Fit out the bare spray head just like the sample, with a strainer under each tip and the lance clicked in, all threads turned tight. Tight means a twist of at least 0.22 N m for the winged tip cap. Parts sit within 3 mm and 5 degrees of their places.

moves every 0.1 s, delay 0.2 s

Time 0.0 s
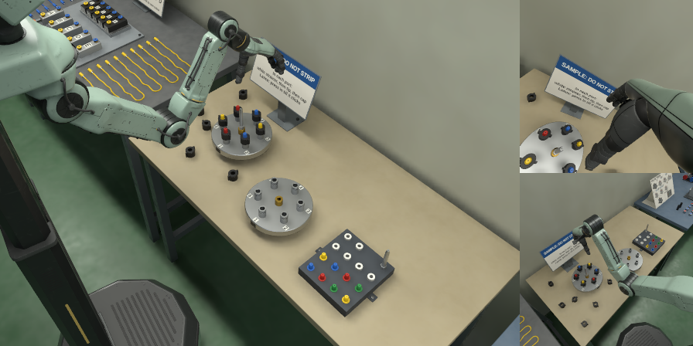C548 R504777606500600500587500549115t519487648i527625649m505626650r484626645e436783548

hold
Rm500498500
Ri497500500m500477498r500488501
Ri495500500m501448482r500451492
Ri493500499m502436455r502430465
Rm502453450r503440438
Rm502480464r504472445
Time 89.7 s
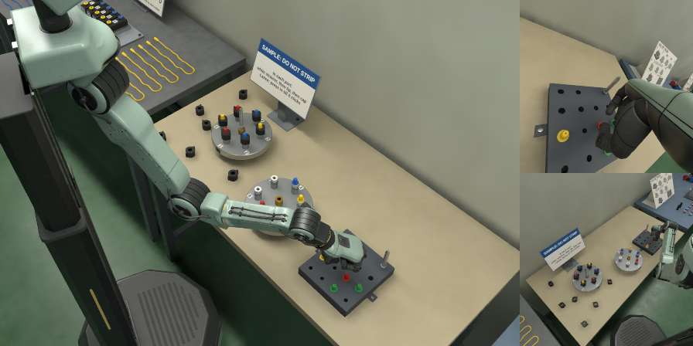C548 R564841460501600501600499499009t523536629i524577631m508553589r487549579e454796490

R503515499
R500508501
R499504501
R500501501
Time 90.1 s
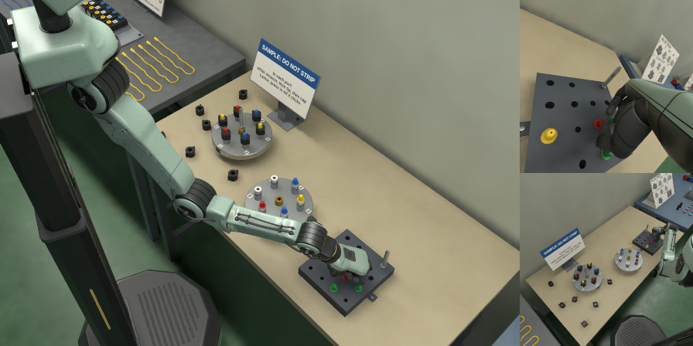C548 R567849456501600500600499499009t523536629i524577631m508553589r487549579e458793487

hold
hold
R500507500
R500514500t500501500i500498500
R500512500t500504500i500495500
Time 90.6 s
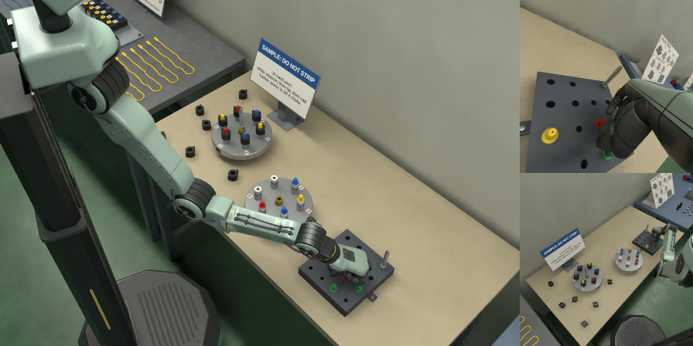C548 R567850457502600500600498499009t523536629i524577631m508553589r487549579e457794487

R500507500
R500503500i501495500
Rt500502500i501495500
hold
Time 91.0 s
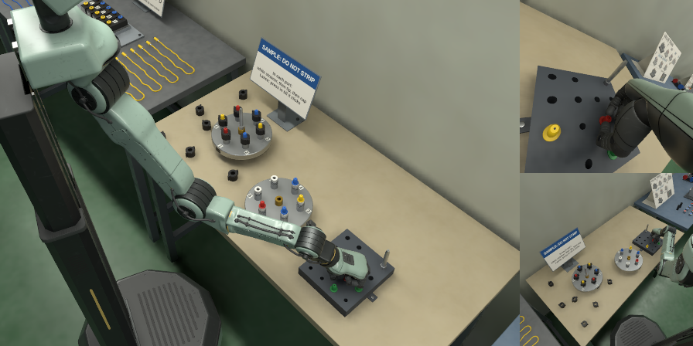C548 R567854457502600500600498499004t523539629i524573631m508553589r487549579e458793487

Rt500499499i500499499
Rt500502498i500497498m500500497r500500498
R500499500t500504497i500495497m500499496r500500496
R500494500
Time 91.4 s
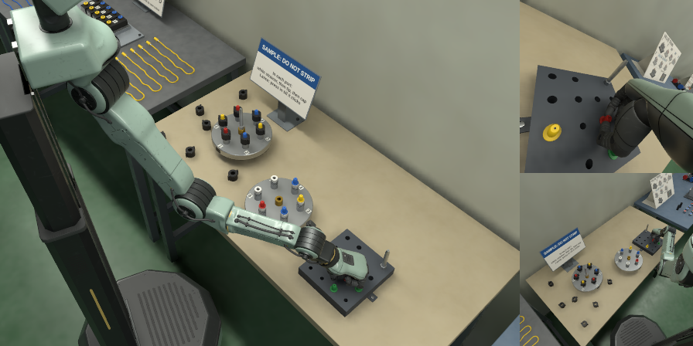C548 R567855457502600500600498499002t523540629i525570631m508553589r487549579e458793487

R499488501t500506498i501494498m500500496r500500497
R497478505500499500500m500500496r500500497
R493470512t501506498m500500496r500500497
R486467523m500500496r500500497
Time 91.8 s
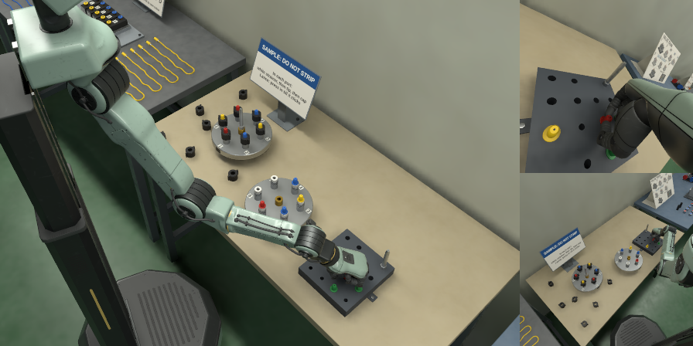C548 R567852457502600500600498499001t522540628i524568630m508552585r487549575e457794487

R479469533i501494497m500500496r500501497
R475474539
R474479541m500501497r500501497
R473484543501499501500
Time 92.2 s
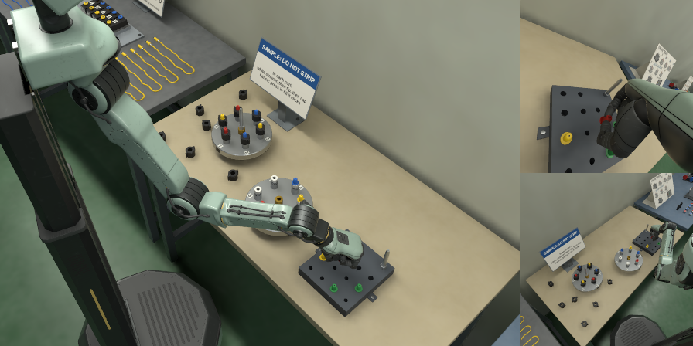C548 R562838466502600500600498499001t522540628i524568631m508552580r487549571e451798492

R472487544
R472489544m500501499r500502499
R472490545500499501500
R471492545
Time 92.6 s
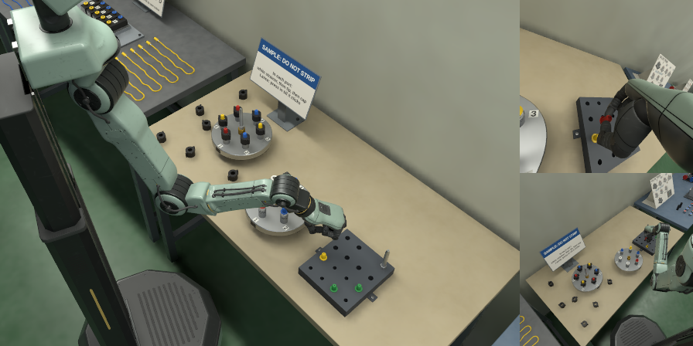C548 R550830485503600500600497500001t522540628i524568631m508553577r487550569e441804501

R471494545
R472496546501499501500
R472497546
R471499545
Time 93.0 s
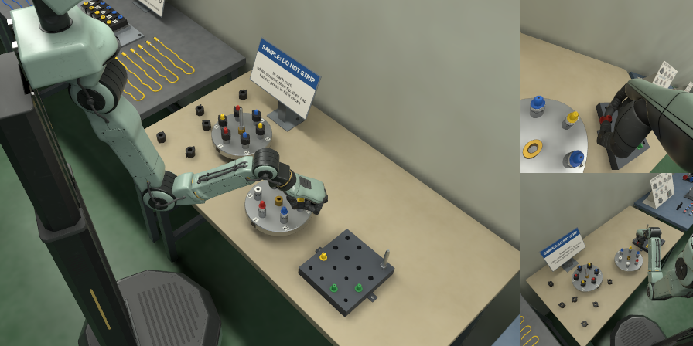C548 R538826505503600499600497500002t522540628i524568631m508554576r487552568e430807508

R471501545
R472504544501499501500
R474506541
R480511532
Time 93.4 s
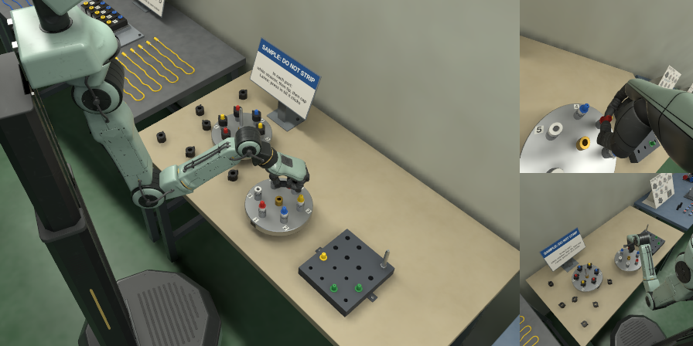C548 R526826525502600500600498501002t522540628i524568631m508554576r487552568e419809511

R486514522
R493514511
R498511503
R500506500
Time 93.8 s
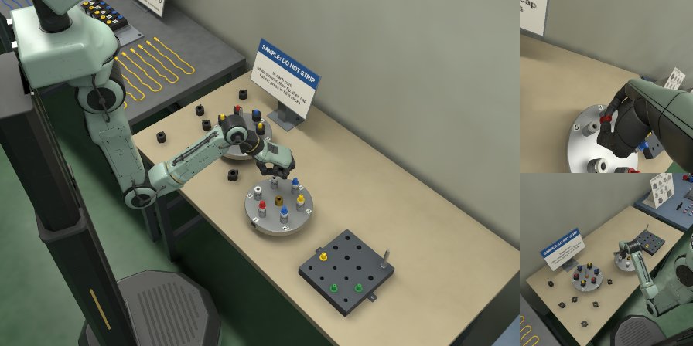C548 R517830540502600500600498502002t522540628i524568631m508554576r487552568e412810512

hold
hold
hold
R500501500
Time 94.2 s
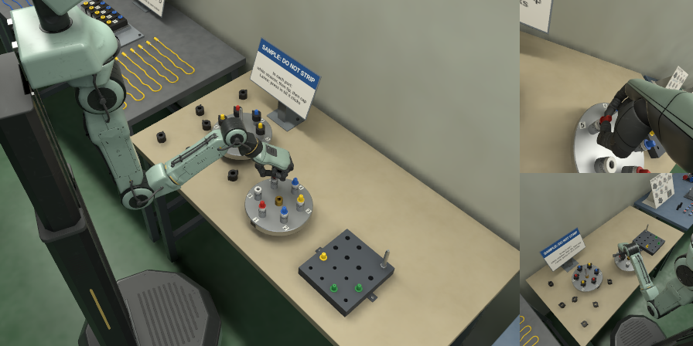C548 R517833541501600500600498502002t522540628i524568631m508554576r487552568e411810511

R500502500
R499503500
R499504500
R500505500
R500506500
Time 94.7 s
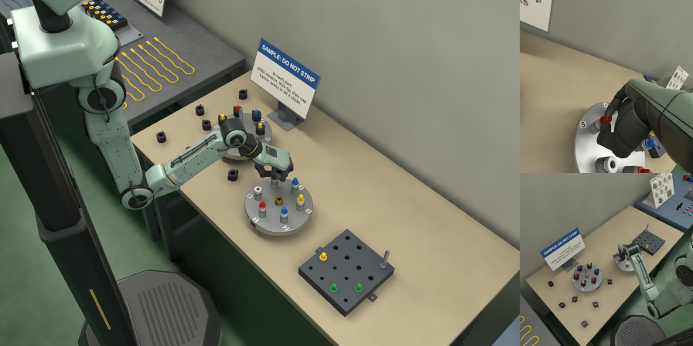C548 R517834541502600500600498502002t522540628i524568631m508554576r487552568e410810511

R500505500
hold
hold
Rt501503499i501497498
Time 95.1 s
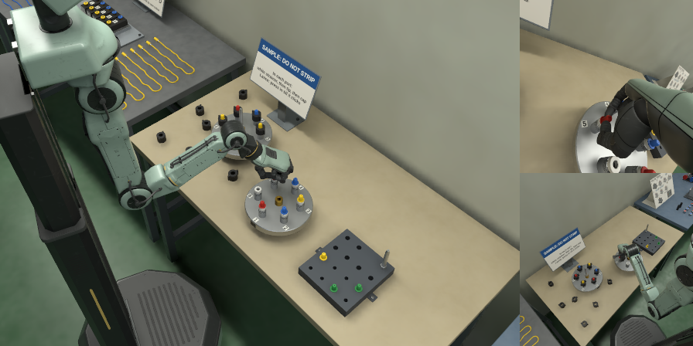C548 R517836541502600501600498502002t522540628i525568630m508554576r487552568e410810511

Rt500499500i500499500
Ri500501500
hold
Rt500499500i500502500
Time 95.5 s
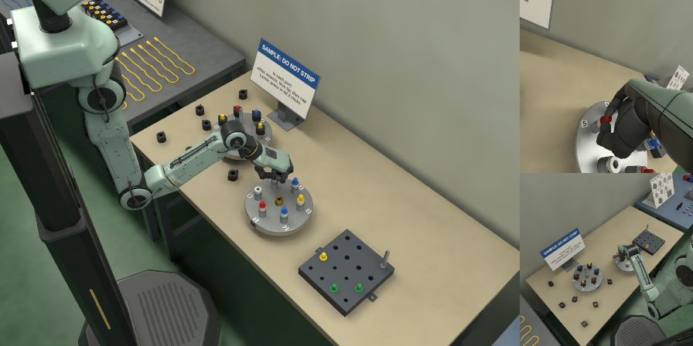C548 R517836541502600501600498502003t522539628i525568630m508554576r487552568e409810511

hold
Rt500497500i499503500
hold
R500497500t500496500i499505501
R500492500t500496501i499506501m500499505r500498505
R503486494t500498500i499504500m500498509r500497508
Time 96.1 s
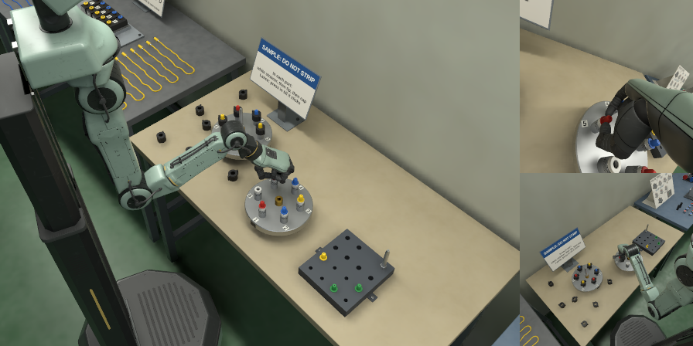C548 R517836541501600500600499502008t522536628i524572630m508554576r487552568e409810511

R509483484t500501501i500502500m500498509r500497508
R516483473t500503500m500500507r500499506
R522488462t500502500m500501505r500500504
R526493456
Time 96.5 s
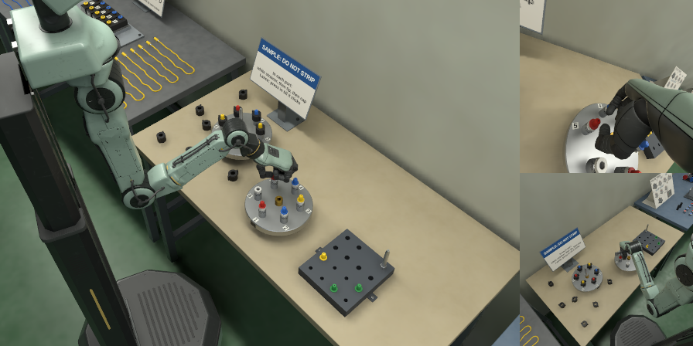C548 R519830536502600501600498502011t522534629i523577630m508552585r487549576e412810511

R527497454499499500500
R526500454r500500501
R526503454
R526505455
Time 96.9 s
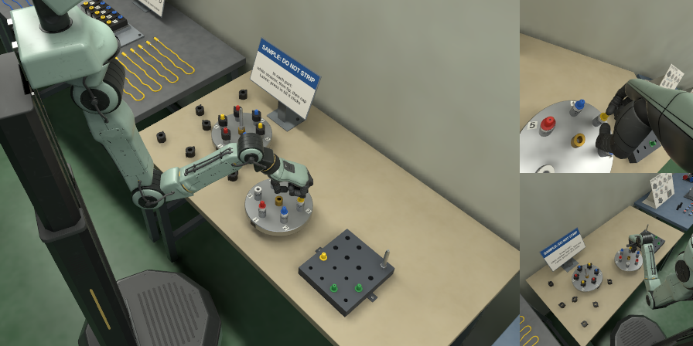C548 R530827516501600501600499503010t522536629i524577630m508553589r487549579e421809510

R526508455
R525512455
R525515456
R523520460
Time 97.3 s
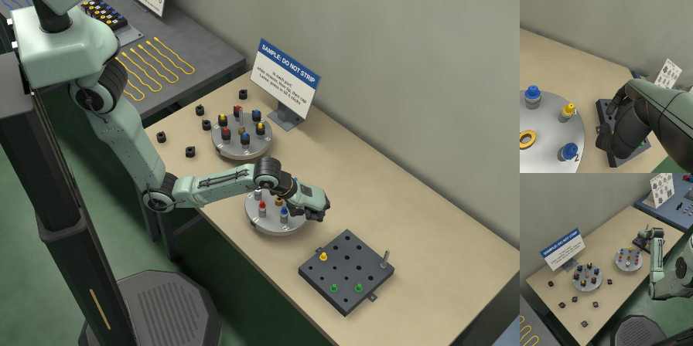C548 R541830496501600501600499503010t522536628i524577631m508553589r487549580e431807505

R521526464
R516529473
R509528484
R504523493
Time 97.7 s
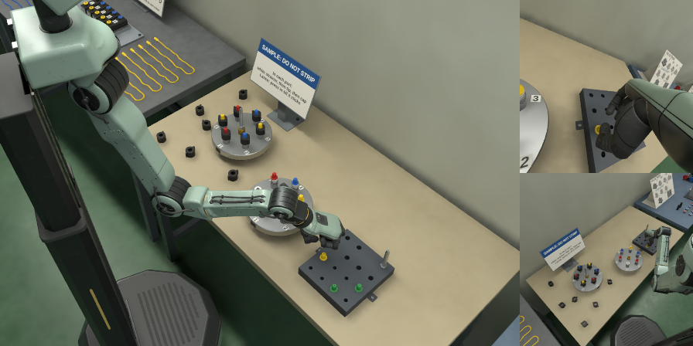C548 R550840478501600501600499503010t522536628i524577631m508553589r487549580e440804499

R501516499
R500509501
R499504501
R500501501
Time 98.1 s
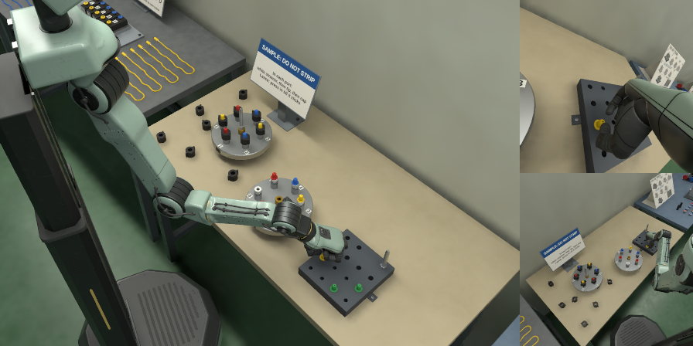C548 R552849475501600500600499503010t522536628i524577631m508553589r487549580e441803497

hold
hold
R500507500
R500513500t500501500i500498500
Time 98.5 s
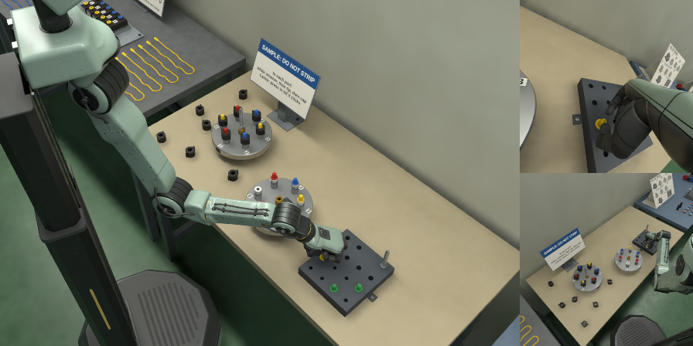C548 R552850475502600500600498503010t522536628i524577631m508553589r487549580e441804498

R499512500t500504500i500495500
R500507500
Ri501495500
Rt500502500i501495500
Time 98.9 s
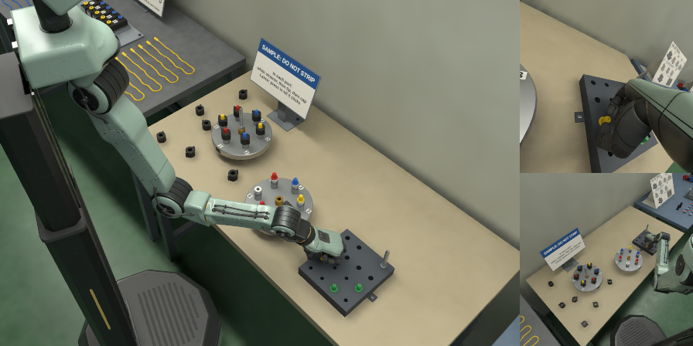C548 R552854475501600500600499503006t522538628i524574631m508553589r487549580e440804498

hold
Rt500498500i500499500
Rt500500498i500498498m500500499r500500499
Rt501503497i501496497m500500496r500500496
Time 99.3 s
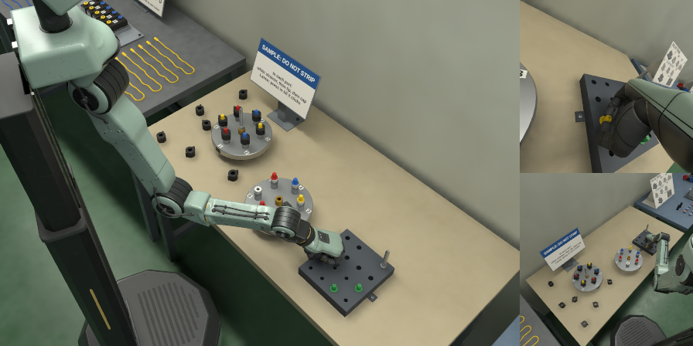C548 R552854475502600500600498503002t522540629i525570631m508553589r487549580e440804498

R500495500t501505497
R499487501t501506498i501495498m500500496r500500496
R495476503t500505499m500500496r500500497
R489468506m500500496r500500497
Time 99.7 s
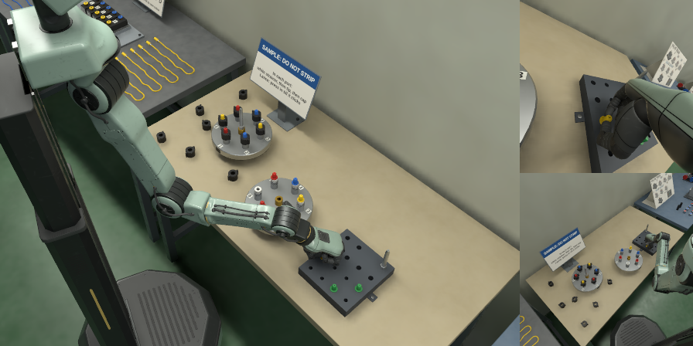C548 R552853475502600500600498503002t523540627i525569630m508553585r487549576e440804498

R478465511t500505499i500494498m500500496r500500497
R467467517m500500496r500501497
R461471523t501506499i501494498r500501497
R459477527501499501500t501506498m500500497r500501497
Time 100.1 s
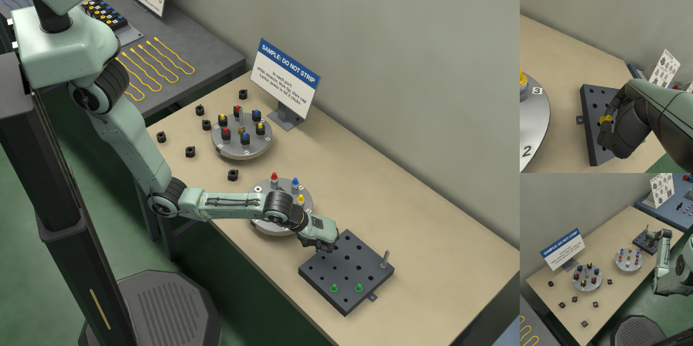C548 R545839479502600500600498503001t522540628i524568630m508553580r487549572e437805499

R459482531
R460486533m500501498r500501498
R462489537
R464491540
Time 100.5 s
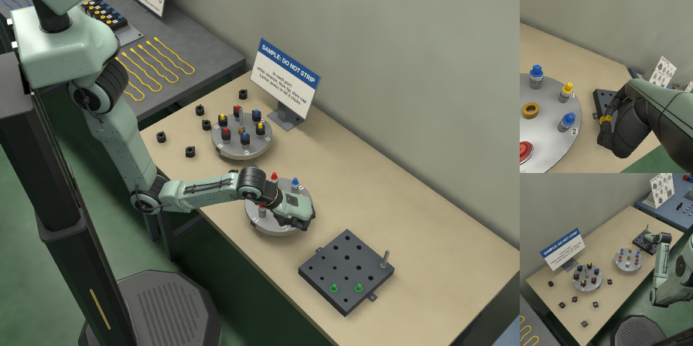C548 R528829492503600500600497503001t522540628i525568631m508553577r487550569e423809505

R466495543
R469498545
R473502546
R477506544
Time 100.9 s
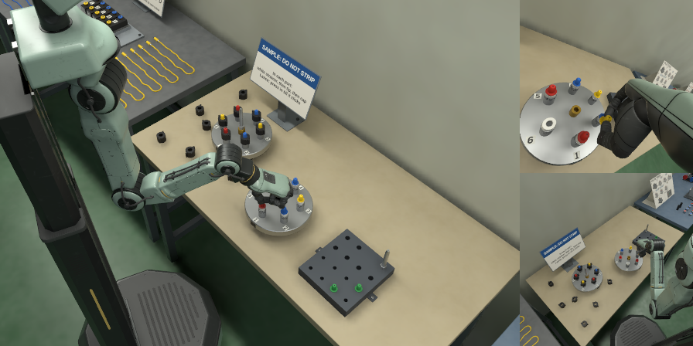C548 R513826510502600500600498503001t522540628i525568631m508554576r487551568e408810510

R483511535
R489515523
R494515511
R498512504
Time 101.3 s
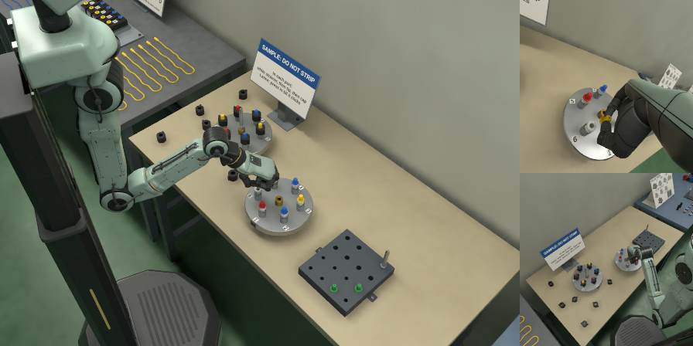C548 R504829527502600500600498503001t522540628i525568631m508554576r487551568e398810508

R500506500
hold
R500500500
hold
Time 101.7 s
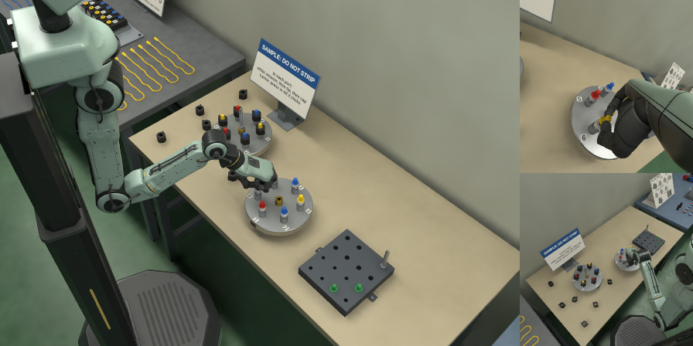C548 R503833529502600500600498504001t522540628i525568631m508554576r487551568e395809507

hold
R500501500
R499503500
R499504500
R499505500
R500506500
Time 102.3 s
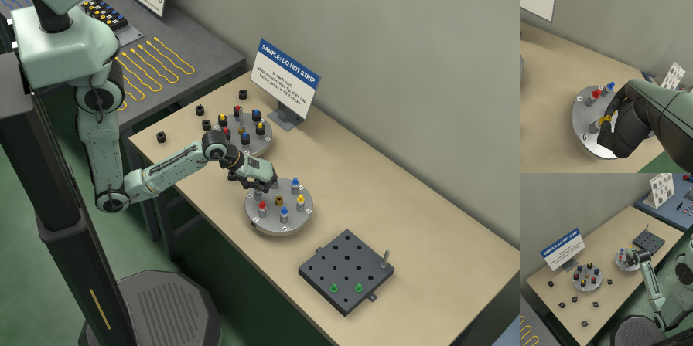C548 R503834529502600500600498504001t522540628i525568631m508554576r487551568e394809507

R500505500
R500503500
hold
R500500500
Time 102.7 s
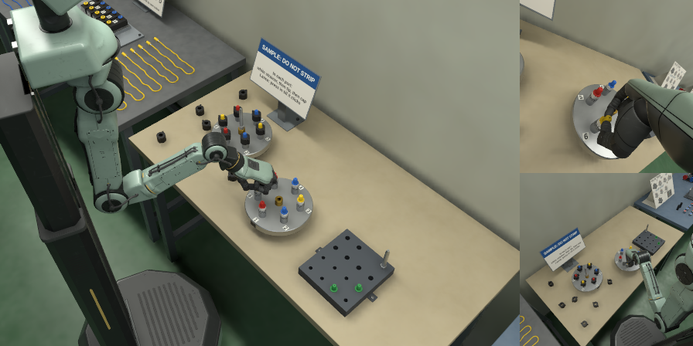C548 R503836529502600500600498504001t522540628i525568631m508554576r487551568e393809507

hold
hold
hold
hold
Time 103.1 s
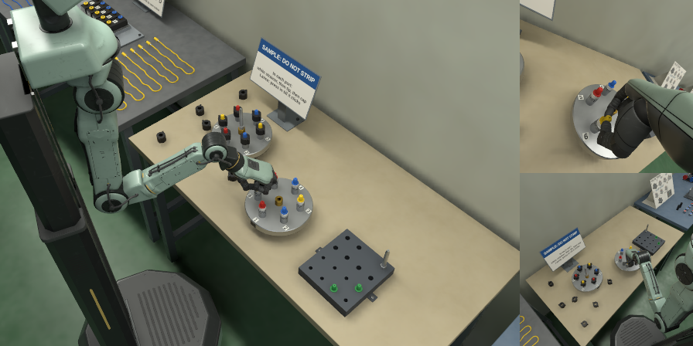C548 R503836529502600500600498504001t522540628i525568631m508554576r487551568e393809507

hold
Rr499501499
Rt501502499i501497498
Rt500499500i500499500r500499500
Ri500501500r501499501
hold
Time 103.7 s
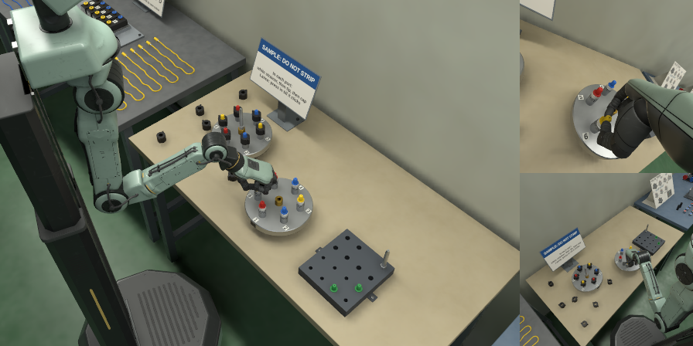C548 R503836529502600500600498504002t522540628i525568630m508554576r486552567e393809507

Rt500499500i500502500
Ri500502500
Rt500497500i499503500
hold
Rt500499500
Rt500501500i500503500m500499505r500499505
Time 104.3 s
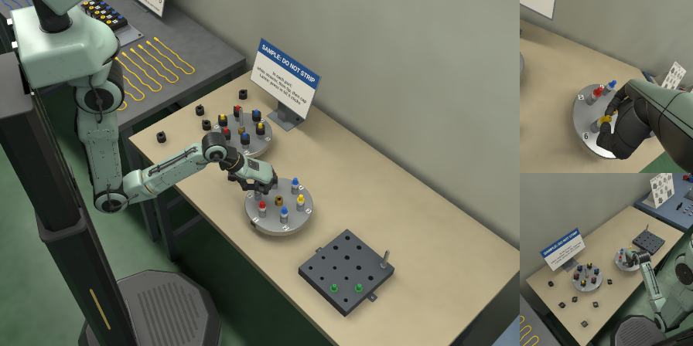C548 R503836529502600500600498504006t522538628i524571631m508554576r487551568e393809507

R500496500t500498501i499506500m500498509r500499506
R500489500t500493501i499509500m500498509r500499507
R497481504t500490501i499510500m500500507r500499506
R493476510t500489500i499510499m500501505r500499505
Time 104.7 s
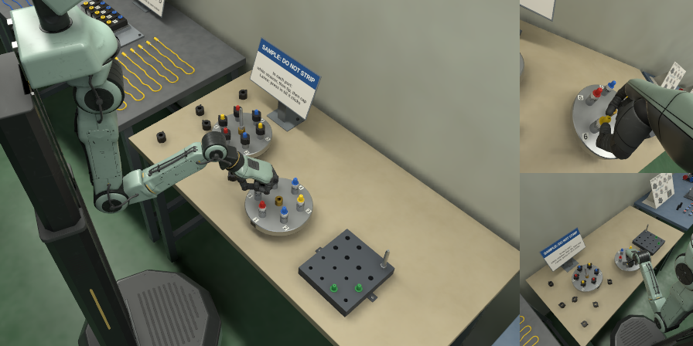C548 R503834529502600500600498504010t522536629i523576631m508552583r487550573e393809507

R492479513t500493501i499507500
R494487511t500497500
R497493507r500500501
Ri500501500
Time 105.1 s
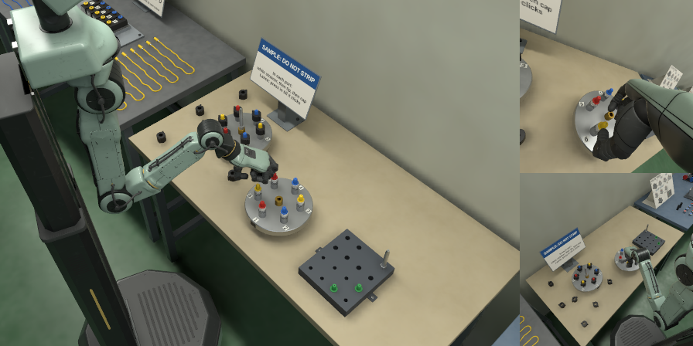C548 R500825533502600500600498504027t522524629i522588630m508553589r487548579e396810507

R500500500
hold
hold
hold
